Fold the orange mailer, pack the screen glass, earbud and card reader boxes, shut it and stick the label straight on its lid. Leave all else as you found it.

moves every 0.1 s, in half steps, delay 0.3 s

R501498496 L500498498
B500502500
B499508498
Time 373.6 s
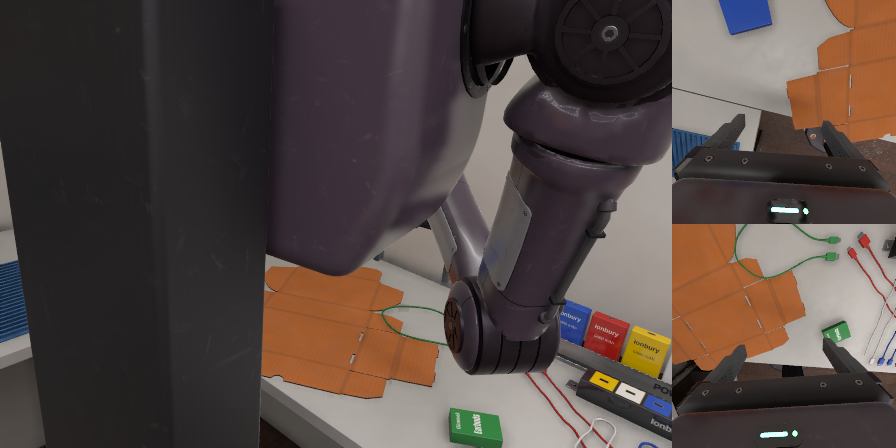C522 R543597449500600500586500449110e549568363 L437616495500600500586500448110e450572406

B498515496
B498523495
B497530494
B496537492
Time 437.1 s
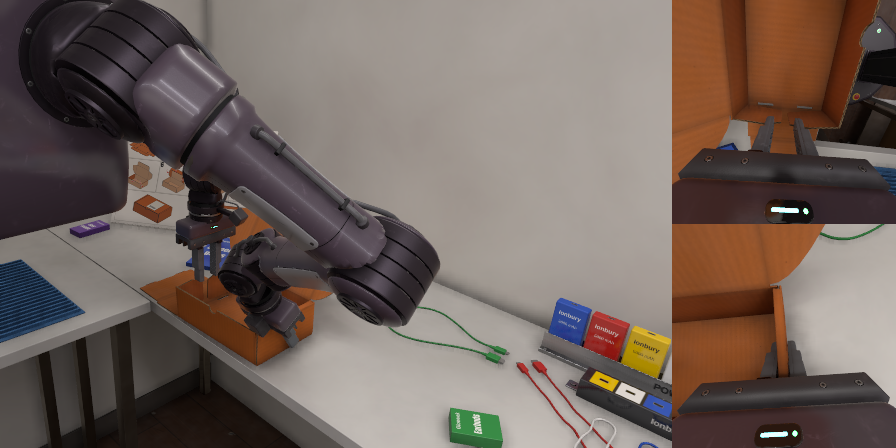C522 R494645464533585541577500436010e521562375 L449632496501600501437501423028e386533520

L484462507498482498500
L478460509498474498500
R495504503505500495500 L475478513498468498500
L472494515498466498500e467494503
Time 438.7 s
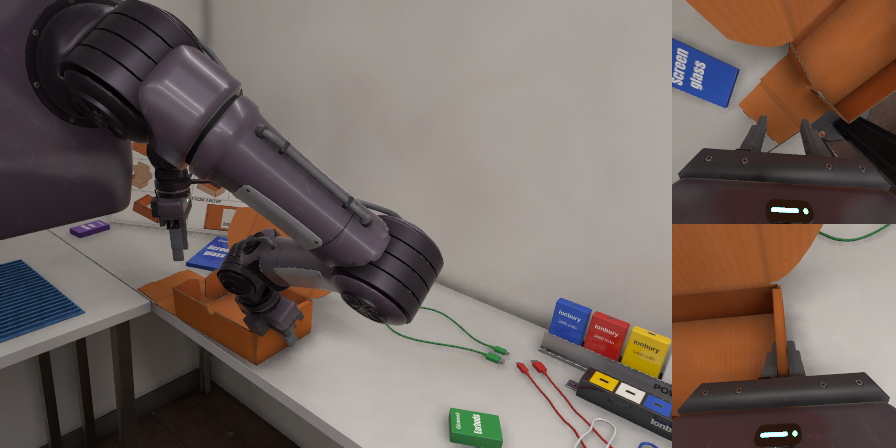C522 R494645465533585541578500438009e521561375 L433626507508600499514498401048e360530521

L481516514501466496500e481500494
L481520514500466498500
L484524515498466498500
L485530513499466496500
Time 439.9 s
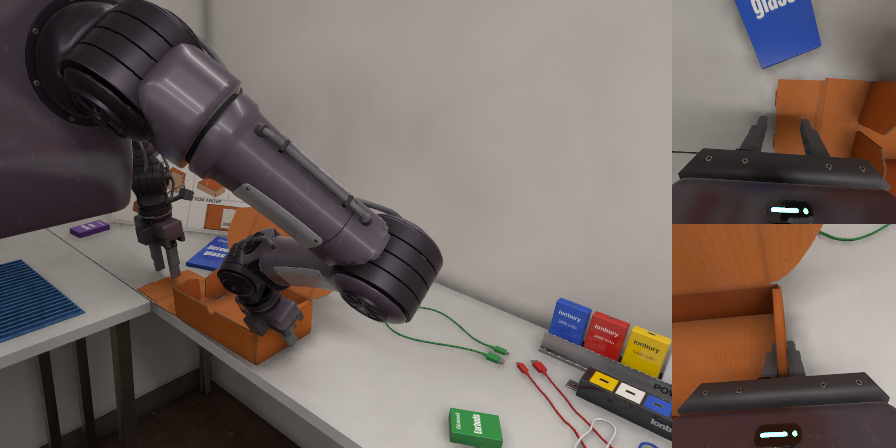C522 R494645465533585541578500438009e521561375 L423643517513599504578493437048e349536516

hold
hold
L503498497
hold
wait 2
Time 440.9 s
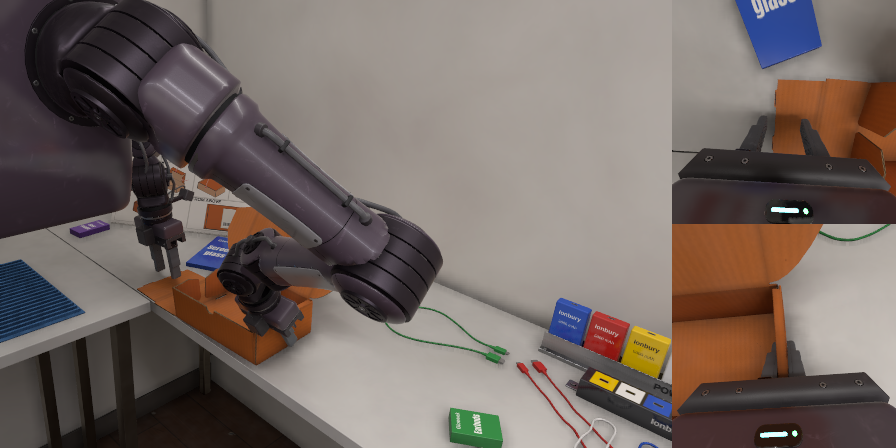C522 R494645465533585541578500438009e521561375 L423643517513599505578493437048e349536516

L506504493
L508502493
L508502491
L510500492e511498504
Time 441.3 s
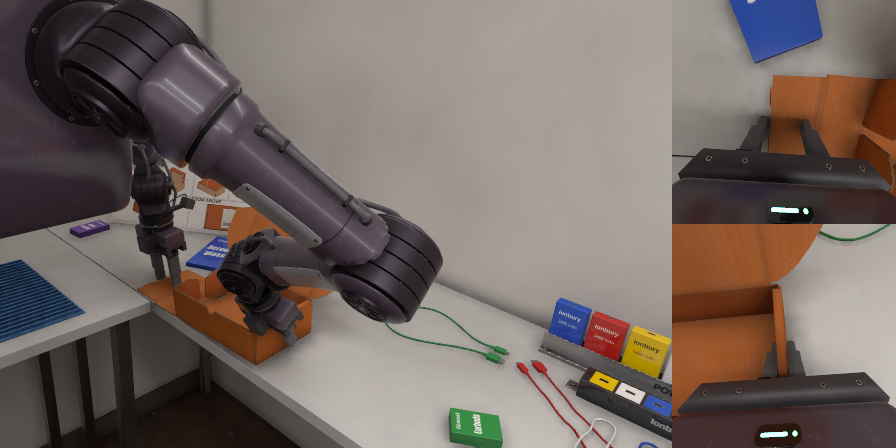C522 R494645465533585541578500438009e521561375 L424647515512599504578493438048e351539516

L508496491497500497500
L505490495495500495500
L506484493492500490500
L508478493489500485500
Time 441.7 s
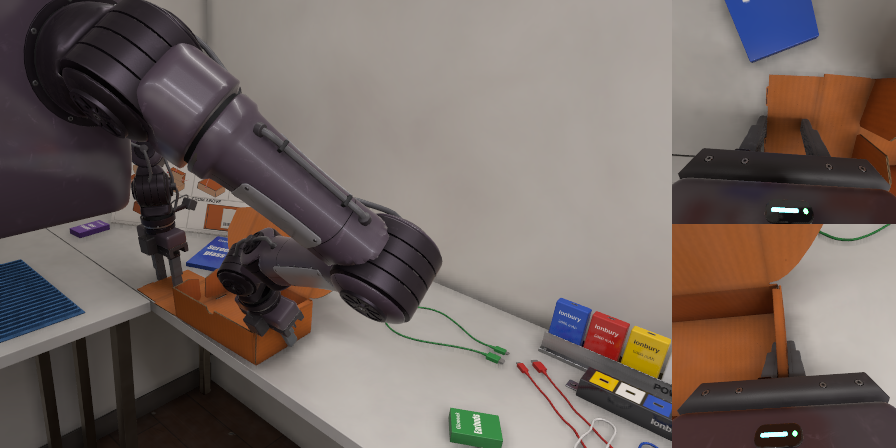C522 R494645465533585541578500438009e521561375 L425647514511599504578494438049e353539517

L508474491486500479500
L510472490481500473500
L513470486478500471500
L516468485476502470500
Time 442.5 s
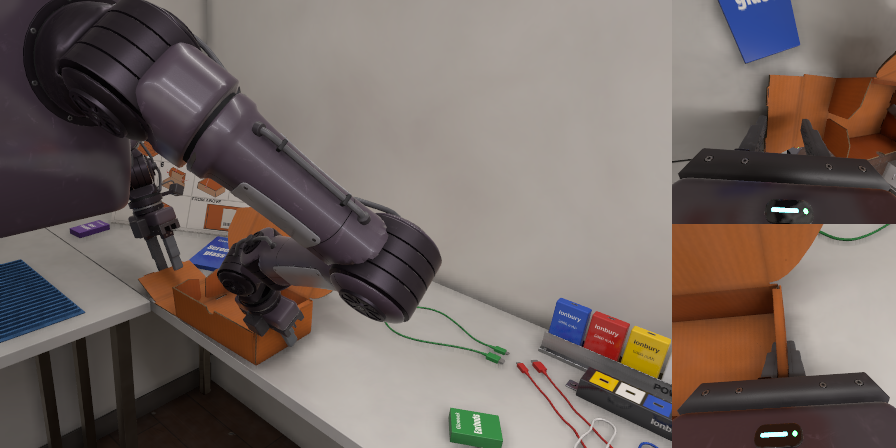C522 R494645465533585541578499437009e521561374 L426637514537591483572460443050e339533513

L543480460
L543488462
L535482473
L523476480
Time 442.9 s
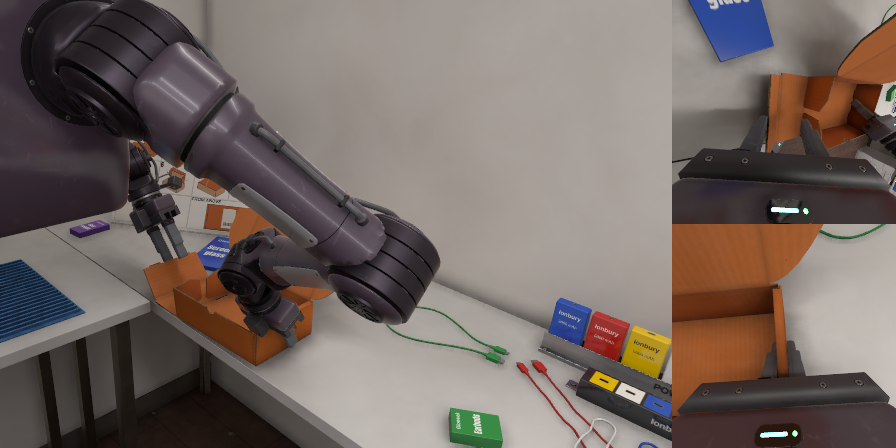C522 R494645464533585540578499437009e521561374 L433631508549583474565445447048e337533512

L496460501501498496500
L468450526
L443474547503496495500
L432512559505494495460
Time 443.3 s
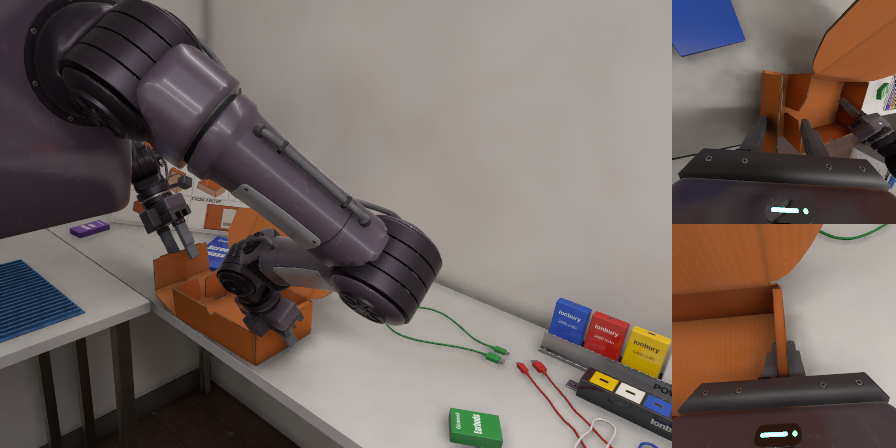C522 R494645464533585540578499437009e521561374 L437626504550583473565445448048e338533512

L434540559505494495460
L446552552505496495460
L461560539507496495500
L478562528507494495500e513516507
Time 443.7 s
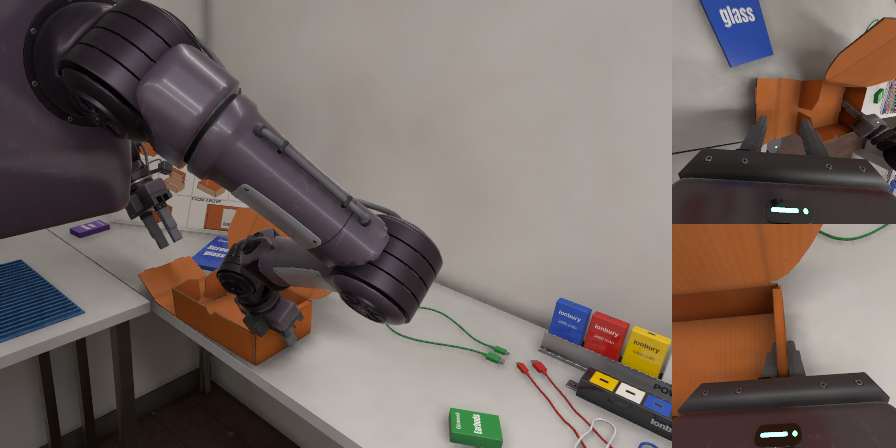C522 R494645464533585541578499438009e521561374 L425624515553582478565444448048e329528507

L490564516507494495462e522520513
L500560510507496497500
L502538502504496499500
L500510500
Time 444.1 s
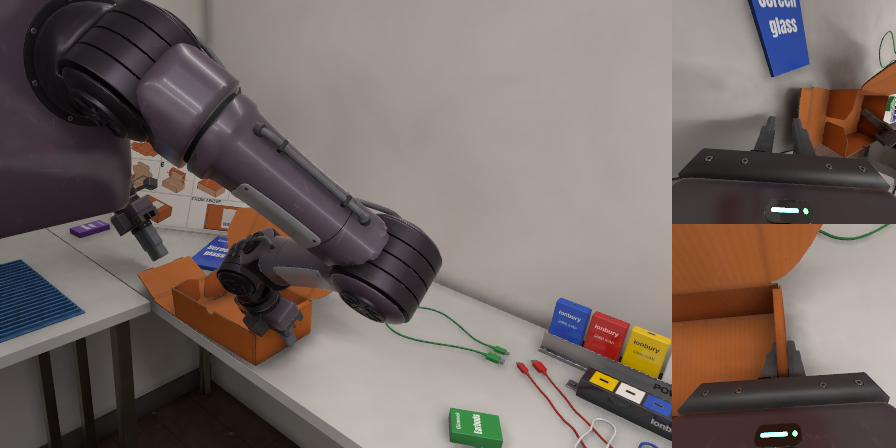C522 R494645464533585541578499438009e521561374 L418638524557580483564443448017e329530507

hold
hold
hold
hold
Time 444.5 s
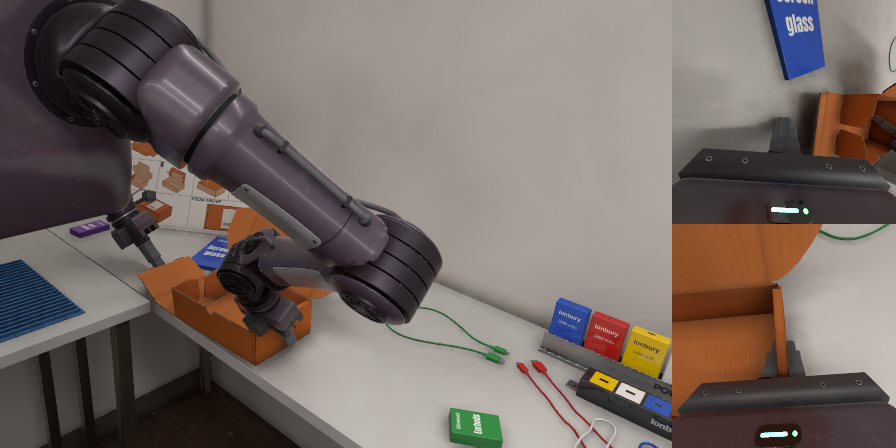C522 R493645464533585541578499438009e521561374 L418645525559580486565444448000e332533508

L510500490498500498500
L518502481
L523500476497500495500
L527494479493500492510
L520482484493496484500
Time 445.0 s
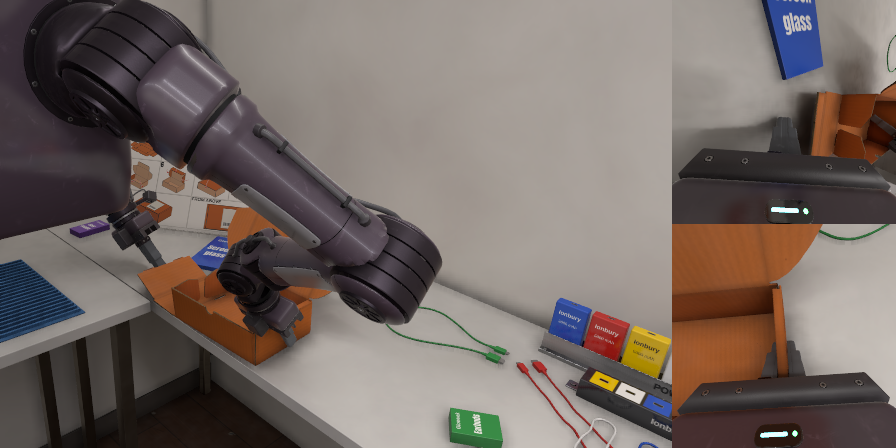C522 R493645464533585541578499438009e521561374 L419645524559579486564443449000e332534508

L510470490493492476530
L511464488494488472500
L520464484496486471533
L527470477498484471500
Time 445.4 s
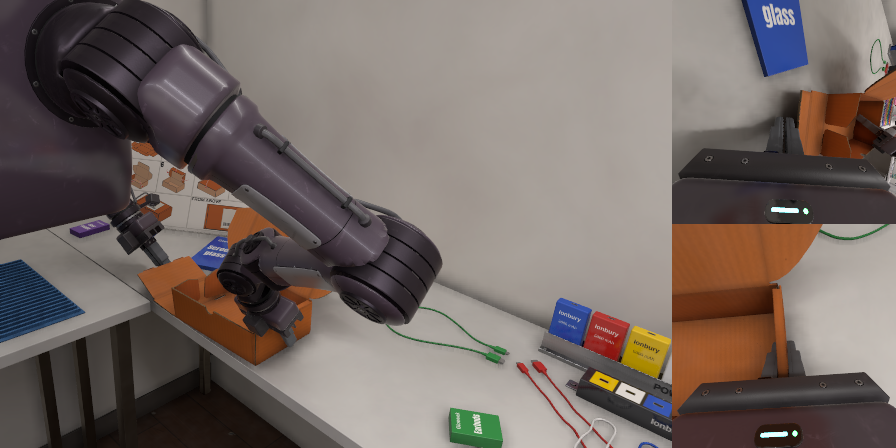C522 R493645464533585540578499438009e521562374 L424643520566573484560435453011e332535508

L533476472500482473526
L537482469501482478500
L542486466502484482512
L550486460502490490500
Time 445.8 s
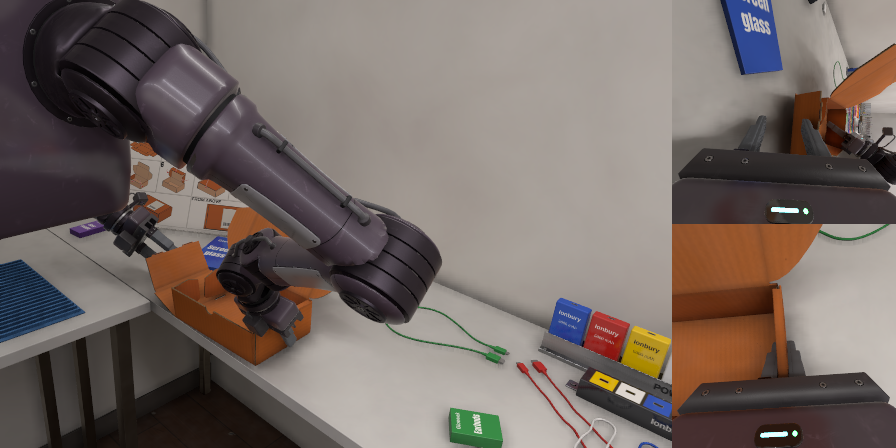C522 R493645464533585541578499438009e521561374 L428635516582556491549422461057e328535505

L554488456
L554492456
L552496458502502502477e528520512
L550494458505502507500
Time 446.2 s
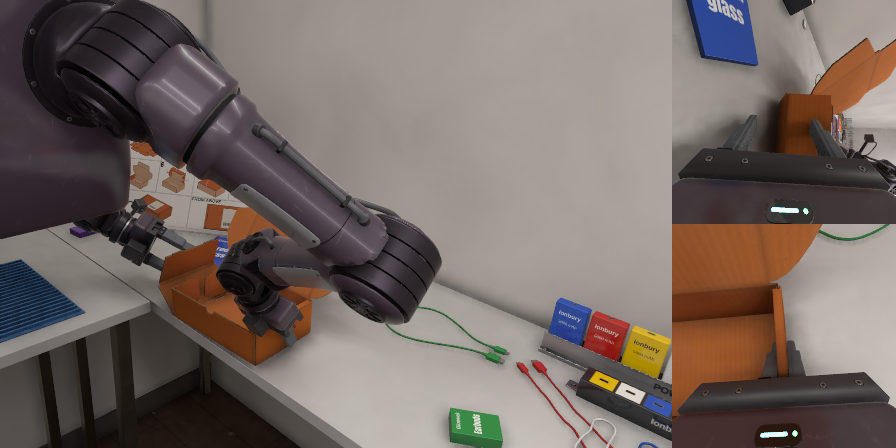C522 R493645464533585541578499438009e521561374 L440632507588547500544417466076e330540505

L545492461510500512500
L530498474514500519500
L513506486519500525477
L506510493521500527500
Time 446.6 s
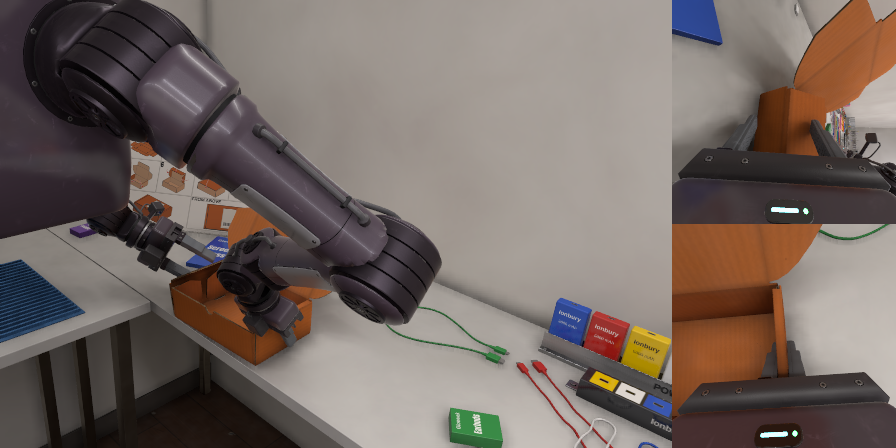C522 R493645464533585540578499438009e521561374 L450630500587549501546419463076e334543506

L506510493519502527497
L506512493519502527500
L506512493521502527500
L505514495521502527500
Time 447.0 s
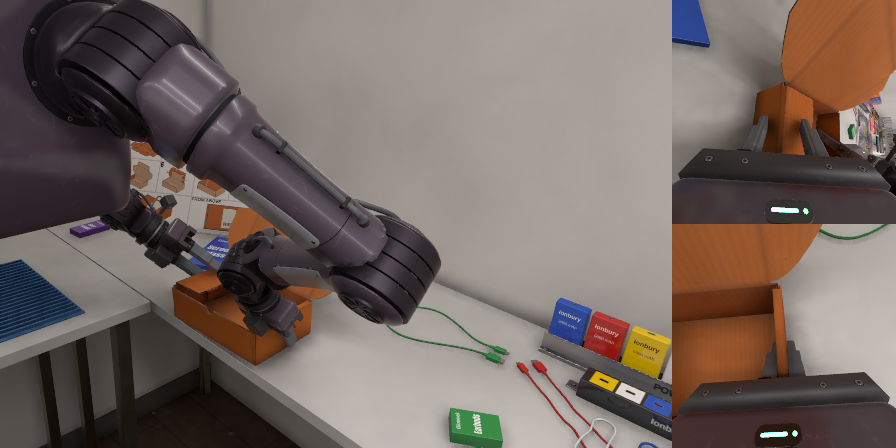C522 R494645464533585540578499437009e521562374 L453631497575565510561437452044e338545508

L503514495519500527500e542514513
L503516497519500527500
L505516497519500527503
L505518497519500527500
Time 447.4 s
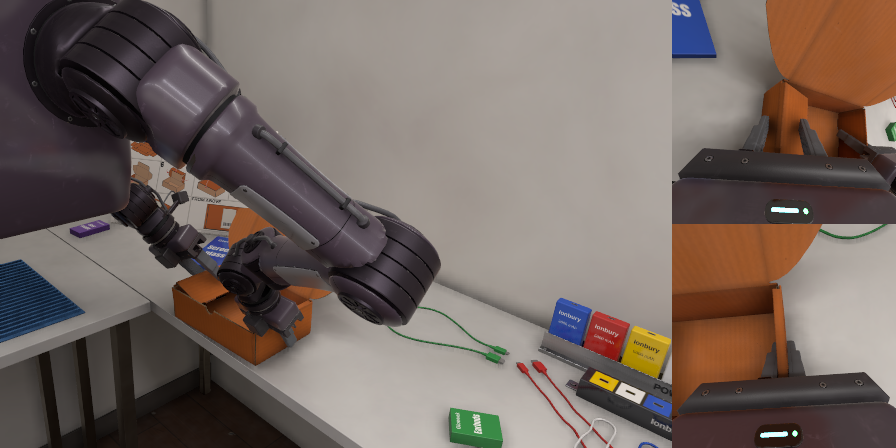C522 R494645464533586540578499437009e521562374 L453633496562575520571457444044e343547510

L503516497519500527492
L500522500516502528500
L497528503513502527490
L495530505504500521486
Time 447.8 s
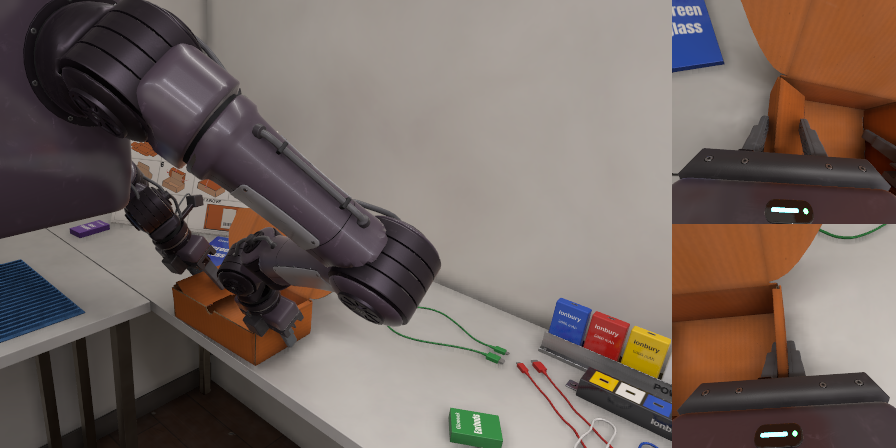C522 R494645464533586540578499437009e521562374 L454636496546582533577481439044e353552512

L496530499497500512477
L494522501497500505500e508506500
L496512499496500501490
L496508499498498500491
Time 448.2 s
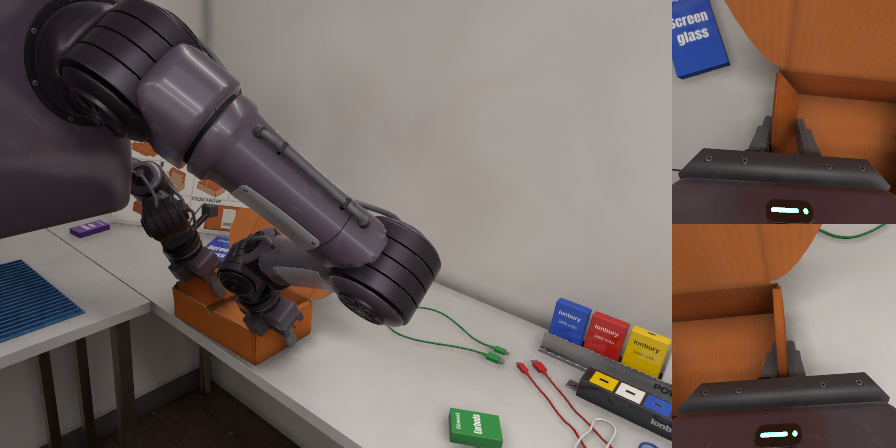C522 R494645464533586540578499437009e521562374 L453641497531587539578500438029e361560509

L493504503500500500492
L493500503500500500493
L493498503500498500492
hold
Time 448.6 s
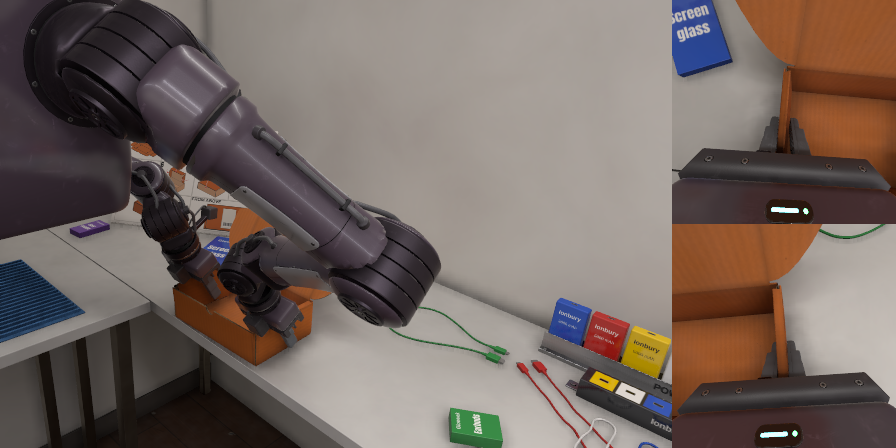C522 R494645464533586540578499437009e521562374 L452642498531587538578500437016e361559509

hold
L498498502500500500493
L500498500500500500494
L500498500500500500495
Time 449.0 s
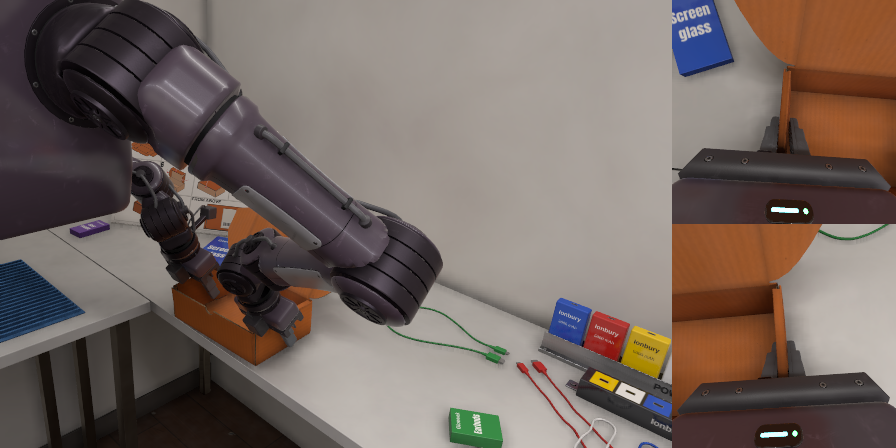C522 R494645464533585541578499438009e521562374 L451642498530587538578500438012e361559509

L500498500500500500495
hold
hold
L500500498
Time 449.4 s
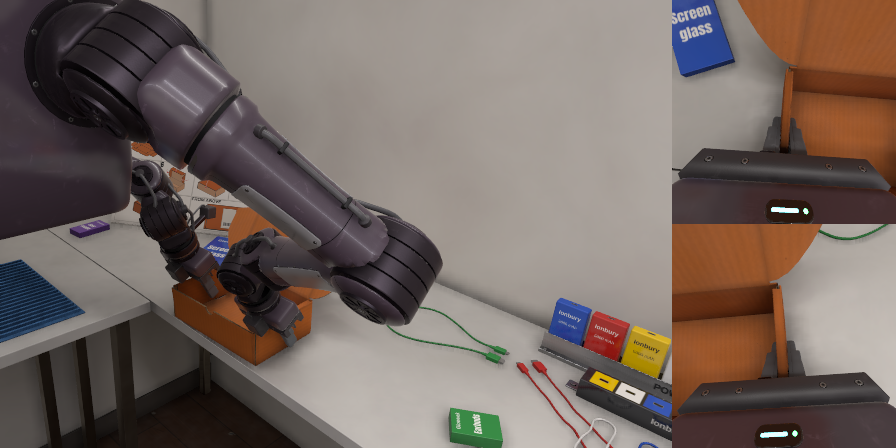C522 R494645464533585541578500437009e521562374 L451642498530587538578500437009e360559509

hold
hold
hold
L500498498
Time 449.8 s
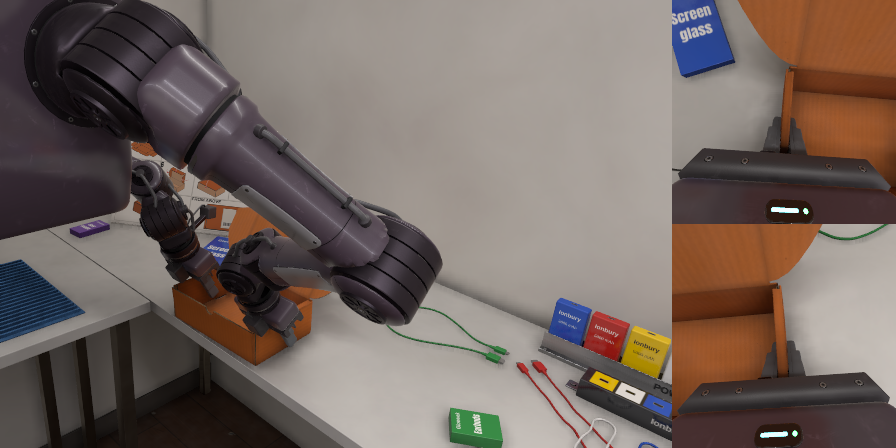C522 R494645464533585541578499437009e521562374 L451642498530587538578500437009e360559509

L500498498500500500509
L500502498500500498500
L500508498505500497500
L501514496508500493500
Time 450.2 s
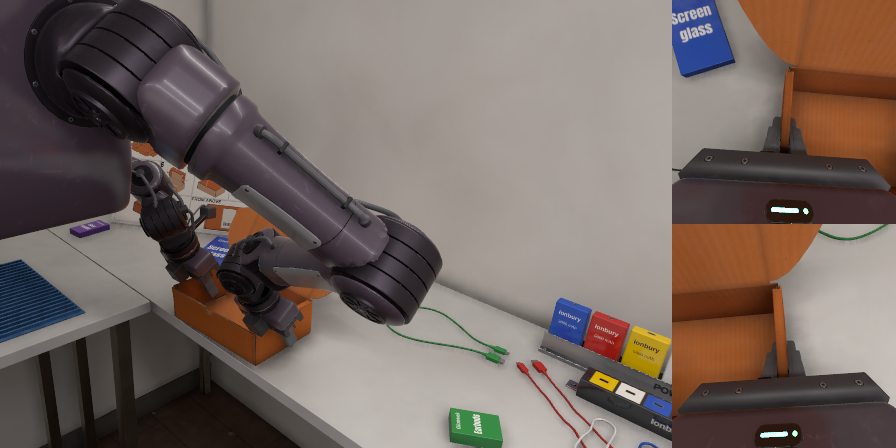C522 R494645464533585541578500437009e521562374 L451642498530587538578500437009e360559509

L499518496508500493500
L498520498
L498522498500500500500
L498526498
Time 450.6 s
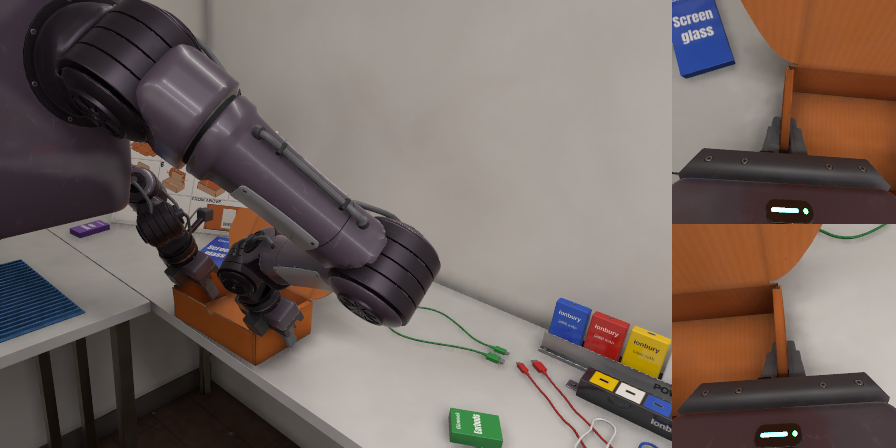C522 R494645464533586540578499437009e521562374 L451643499533584542578500438010e361557510

L498530498
L498534498
L498534500
L500534500
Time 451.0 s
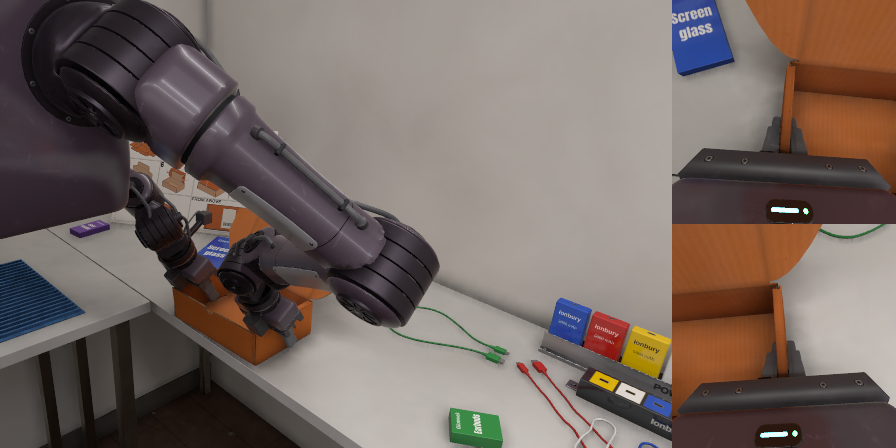C522 R494645464533586540578499437009e521562374 L451645498533585542578500438010e361557511

hold
L500524500
L500508500
R509504506 L510502500
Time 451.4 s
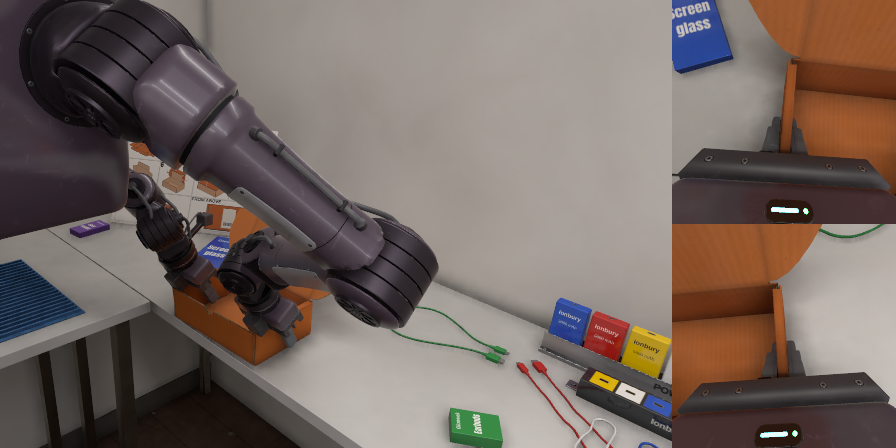C522 R494645464533586540578499437009e521562374 L451645498533585541579499438010e361558510

R523504507 L524502501
R537504510 L536502504e536502504
R541504509 L540504503
R533506507 L533504501
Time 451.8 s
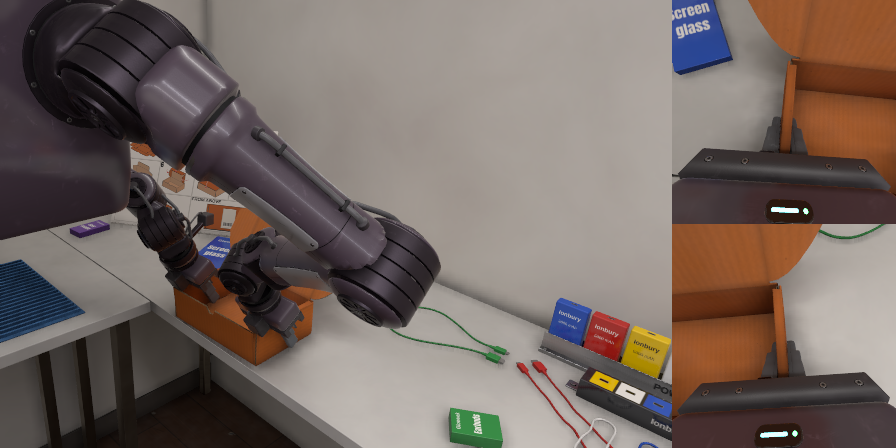C522 R495645464533585540578499437009e521562374 L453645499533585541579500438010e362559509

hold
hold
L503504497
R503504503505500497511 L503504497502500498510
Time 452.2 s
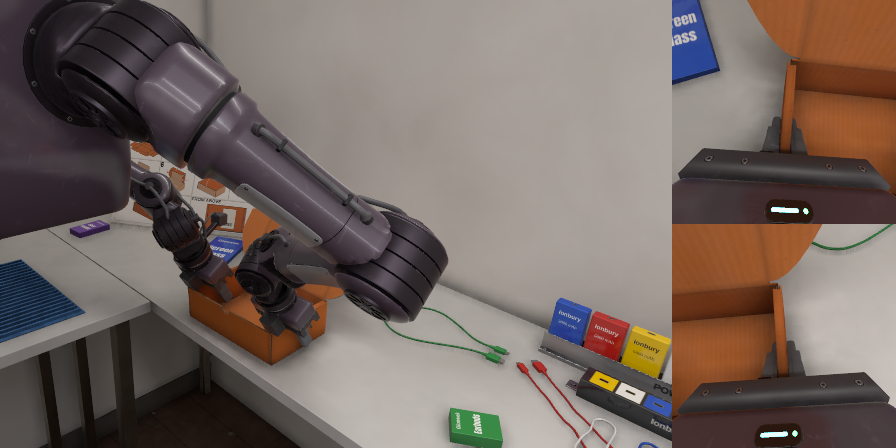C522 R501645465533585540578500437009e522560373 L458645500533585541578500438010e366561509

L504504499502502498500
R501500504505500497525 L504500501502502498524
hold
R499500504 L502500500503502497500
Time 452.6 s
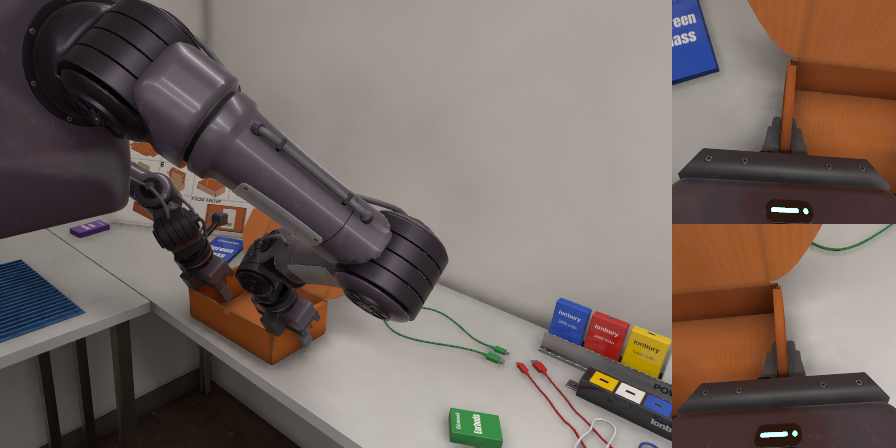C522 R501645465533585540578500437009e522560373 L458645500533585541578500438010e367561509

L500502500502502498500
hold
hold
R500462500e507490497 L498460500
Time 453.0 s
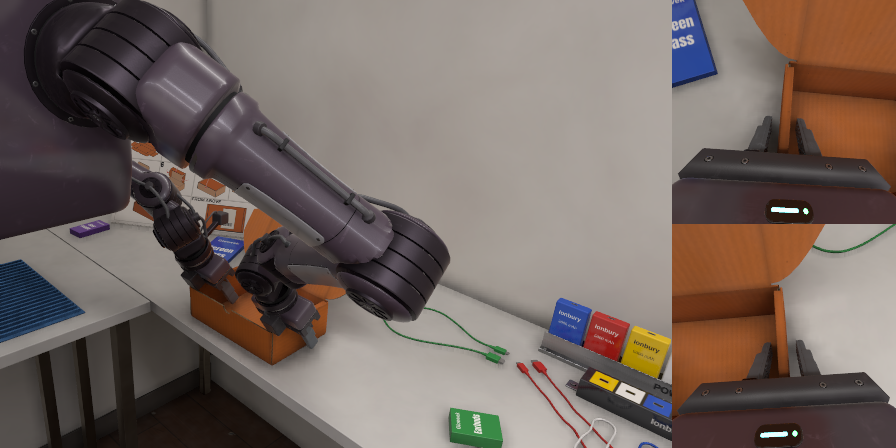C522 R501645465534585541578500437034e523559373 L459644500534584541577500437034e367560510

R498424500 L498418498502500500540
R498414500 L496408499500498500540
R497420497 L494416499498494502540e499544465
R503436495 L490434506500494502540e512544462
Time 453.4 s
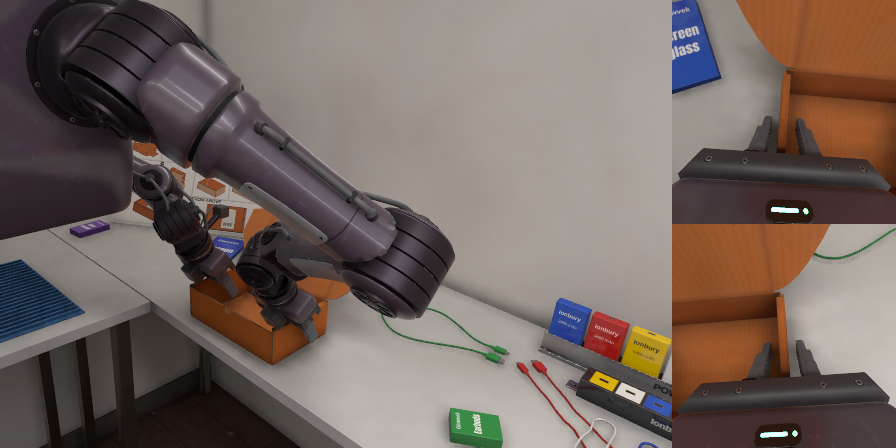C522 R501639466534584542578500437034e523558373 L459638500535584542577500437034e365560510

R509462488 L483462515500494502540e504530472
R508476483 L478480516497492503540e502522482
R506478481 L476484515497494503538e503516484
R506480481 L477484513498494502500e504504499
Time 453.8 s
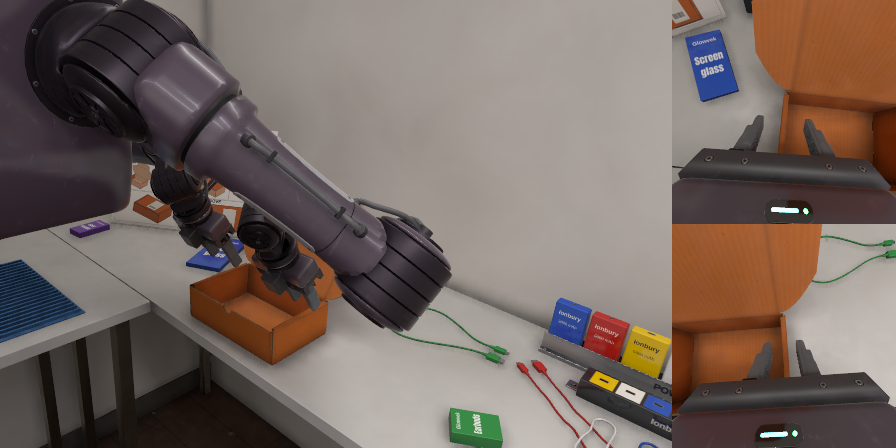C522 R501623465534584542578500437034e522560369 L458622501533585542579499439065e363567503

R506480481 L481484510e512456541
R516486465 L465492529497490503500e499424563
R528496438 L439504554494484507500e458436542
R534502419 L436516570492482507500e442460514
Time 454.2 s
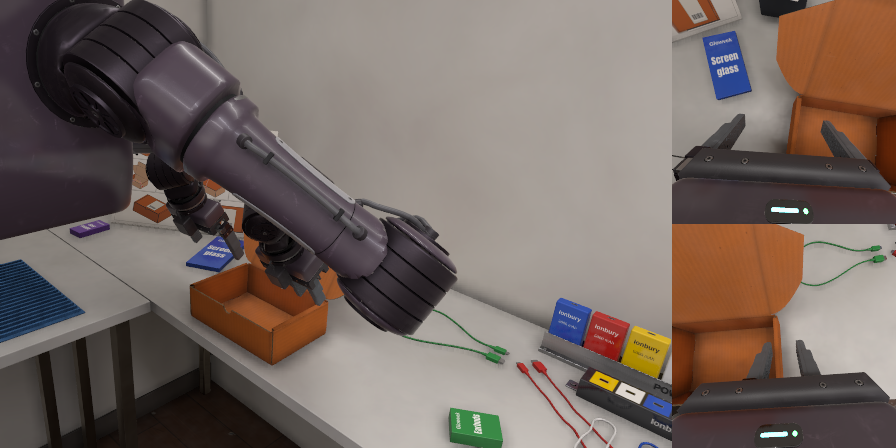C522 R503619461534584542578500437034e523559366 L453618504530586541582499442110e363570501

R535498413 L452522580491482504500e454472504
R537494414 L473526588491482502500e476480505
R538492416 L490532594491482502500
R530492439 L505534593491484504500
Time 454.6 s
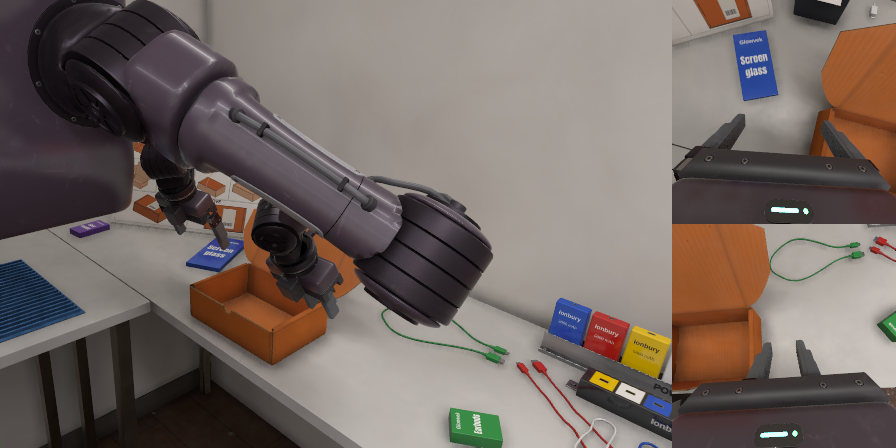C522 R509618447534584542578500437034e525548352 L442620517522589541588500452110e356557509

R514496472 L511532592493484505500
R503498495 L513534591493482503500
L514534589491482502500
L508524565494488501500
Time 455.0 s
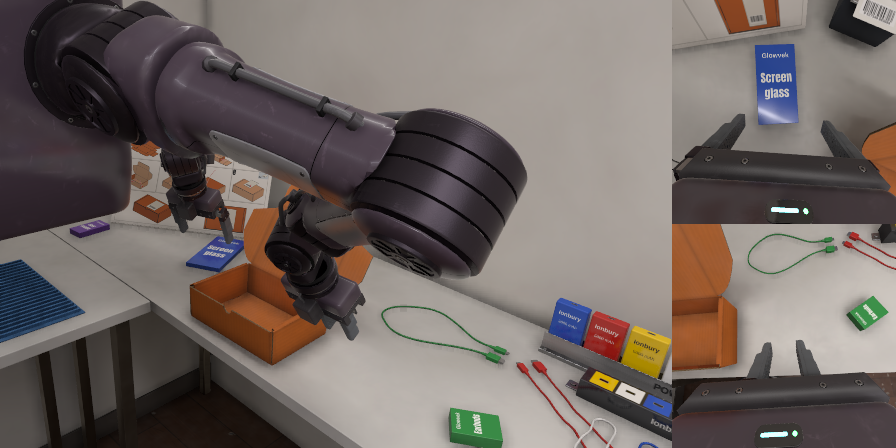C522 R516616431534584542578500437034e522528335 L441627538514592537594500465110e355555511

L502508527498494500500
L499500504
hold
hold
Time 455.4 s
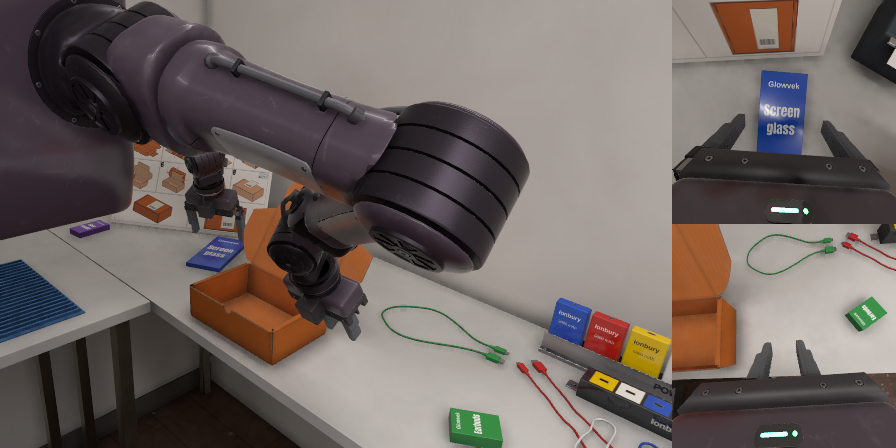C522 R517616432534584542578500437034e522527334 L444634555508594533597500475110e365556512

hold
hold
R500502498 L498498498
hold
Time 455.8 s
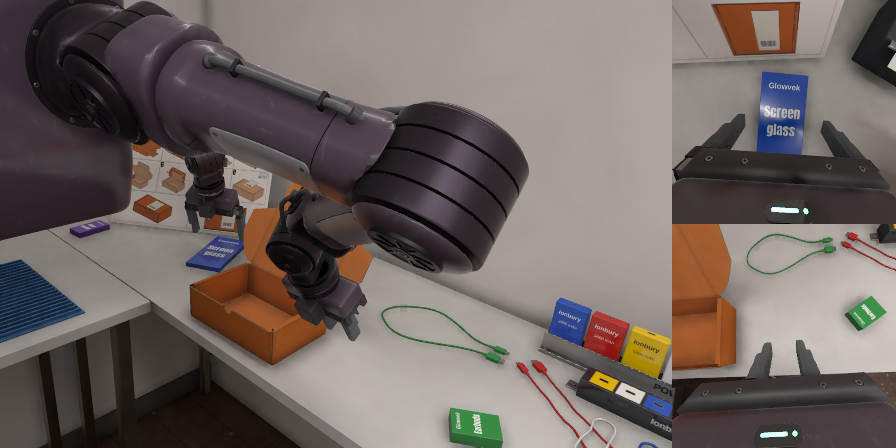C522 R516616431534584542578500437034e522527334 L444634555508594533597500476110e366556512

hold
hold
hold
L496530501
L492558500
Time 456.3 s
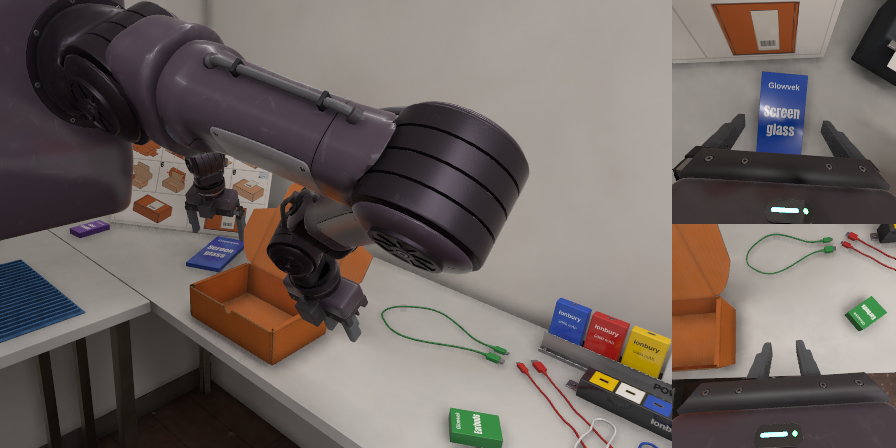C522 R517617431534584542578500437034e522527334 L444634554508594533597500476110e366556512

L494552499
L496534499502500500497
L498520498
L498510498
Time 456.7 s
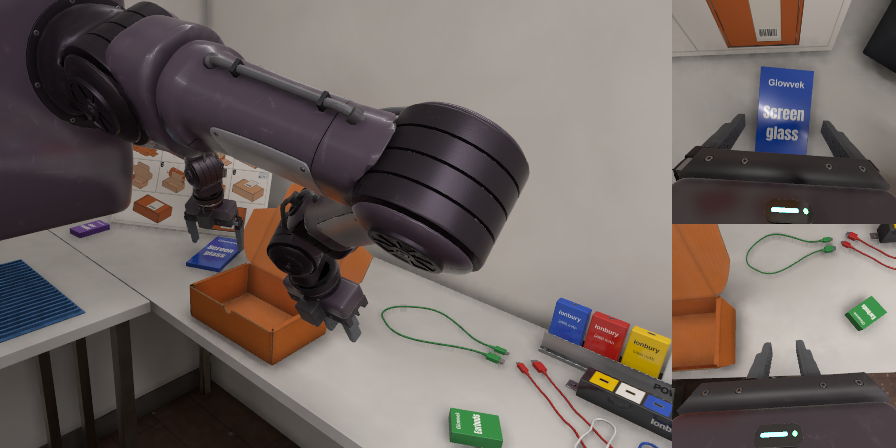C522 R517617431534584542578500437034e522527334 L443642555508594533597500476110e366558511

hold
L498500498500500500497
hold
L498500500500500500497
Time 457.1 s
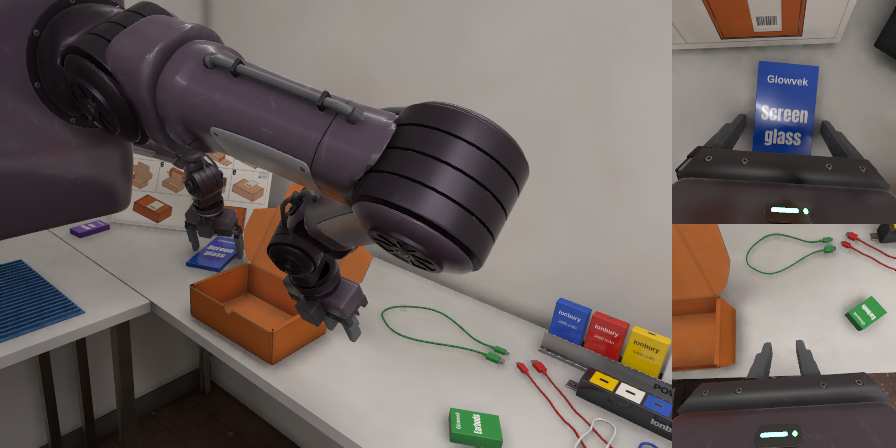C522 R517617431534584542578500437034e522527334 L443646555508594534597501476107e367560510

hold
L498498498500500498497
hold
L498498500500500500497
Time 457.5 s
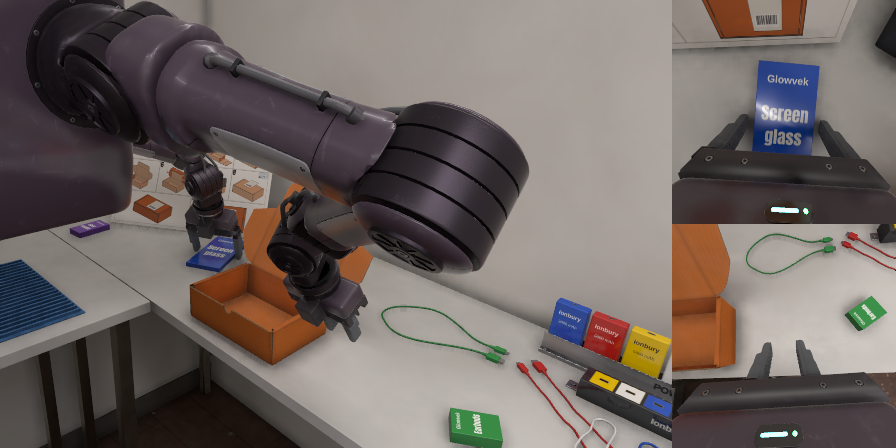C522 R517617431534584542578500437034e522527334 L443646555508594534597501476101e367560510

hold
L498500500500500500497
L498500498
L498498498500500500497
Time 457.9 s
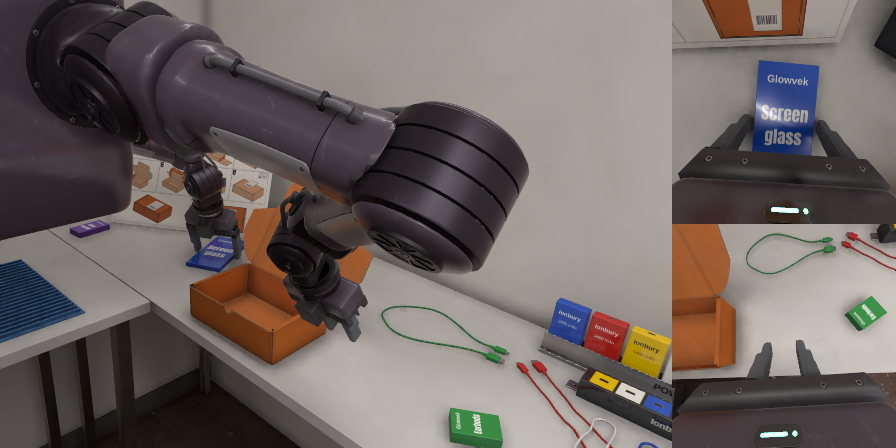C522 R517617431534584542578500437034e522527334 L443646555508594534597500476095e366560510

hold
L498498500500500500497
hold
L498498498500500500497
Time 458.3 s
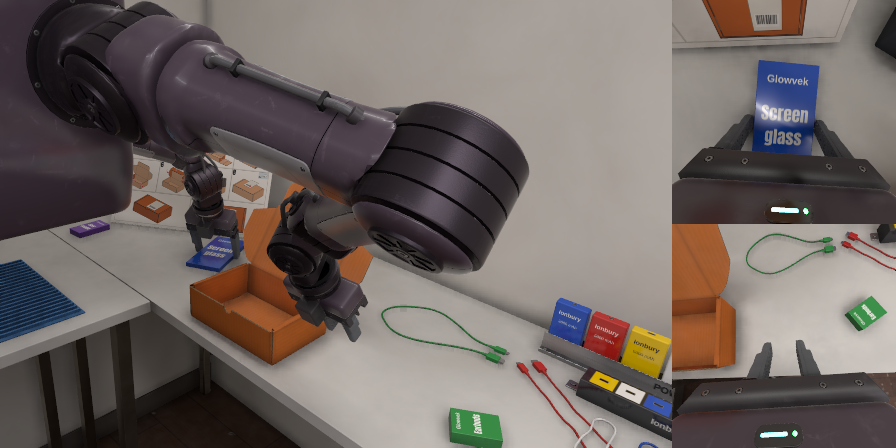C522 R517617431534584542578500437034e522527334 L443646555508594534597500476089e366560510

hold
L498500500500500500497
L498500500
L498498500500500500497
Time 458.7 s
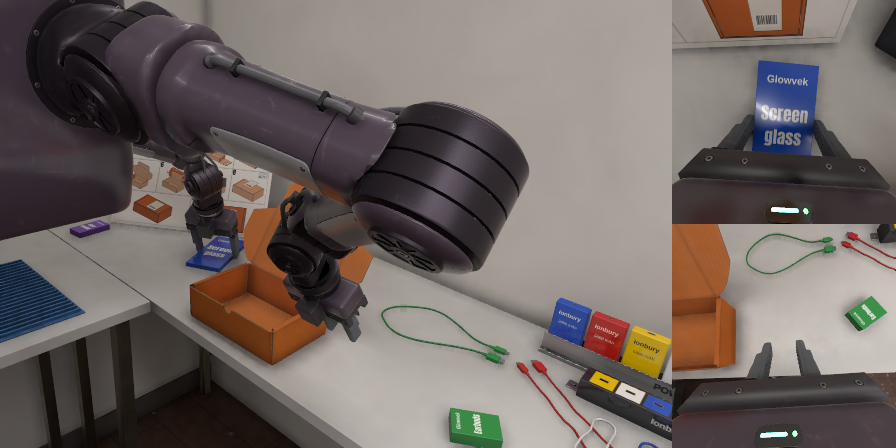C522 R517617431534584542578500437034e522527334 L443646555508594533597500476085e367560510

hold
hold
L498500498500500500497
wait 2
L498488498
L498472500500504500500
L500444502500514500500
L498420500500526500500
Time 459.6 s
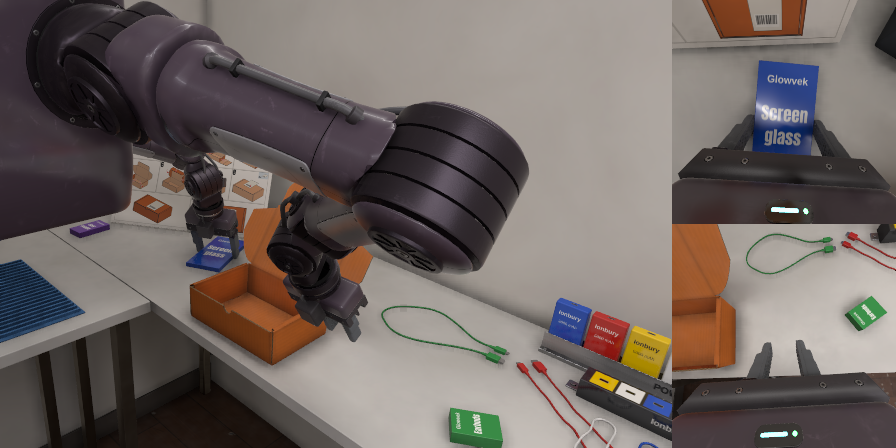C522 R517617431534584542578500437034e522527334 L443645554508594533597500476084e366560510

L497412497500534500500
L493416492500536500500
L488422481500536500500
L480430467498536500500
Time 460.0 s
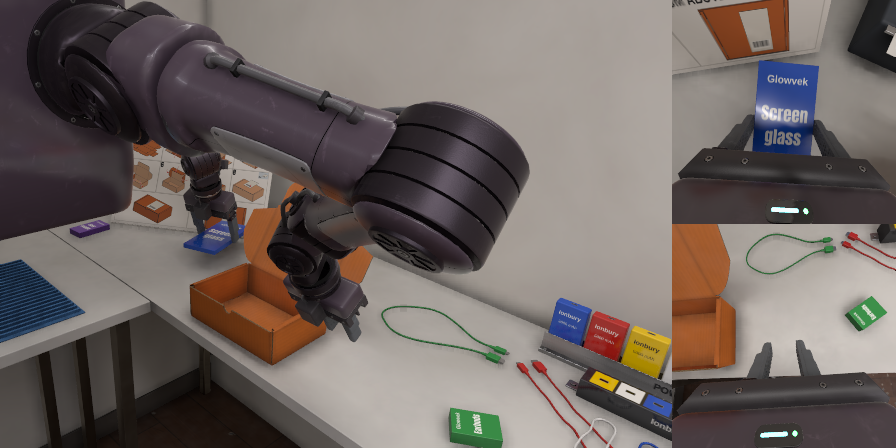C522 R517617431534584542578500437034e522527334 L443632555513594532592500462084e363556512

L470450449498538500500e447468499
L461470436500538500500e439468491
L456488429500536500500
L458496428500536500500
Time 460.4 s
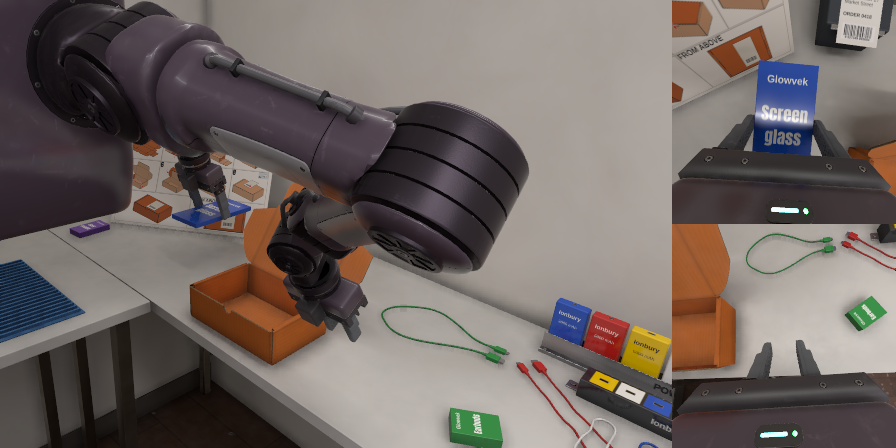C522 R517617431534584542578500437034e522527334 L440616549521594527578500437084e354549513

L461500426500538500500
L467502423498538500500
L480502420498536500500
L497504420500536500500
